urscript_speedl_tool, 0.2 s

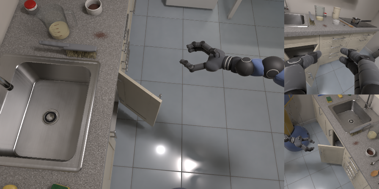R 249 864 572, -75 44 49, 50 -11 86, 56, tips 0 -43 177, 15 36 178, -15 36 178. Camera 1859, 3 92 39, 100 -3 0

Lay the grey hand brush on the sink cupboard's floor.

speedl(in_tool([0.026, -0.055, 0.100, 0.05, -0.03, 0.02]), a=5)
rq_move(175)
set_thumb([0.000, 0.010, -0.010])
set_index([0.000, -0.035, -0.010])
set_middle([0.000, -0.035, -0.010])
